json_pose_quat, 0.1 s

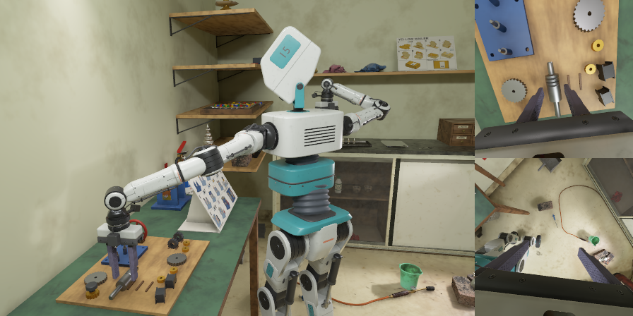R 300 -400 339, 0 0 -100, 0 -100 0, 128. L -47 800 51, 0 0 -100, -68 -74 1, 53. Base. Camera -1046 962 659, 84 -49 -24, -51 -86 -2
{"right": {"position": [0.300, -0.400, 0.339], "rotation": [0.001, -1.000, 0.000, 0.000], "gripper": 0.128}, "left": {"position": [-0.047, 0.800, 0.051], "rotation": [0.002, 0.932, -0.363, -0.002], "gripper": 0.053}, "base": [0.000, 0.000, 0.000]}

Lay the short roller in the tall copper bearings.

{"left": {"position": [-0.047, 0.801, 0.036], "rotation": [0.002, 0.932, -0.362, -0.003]}}
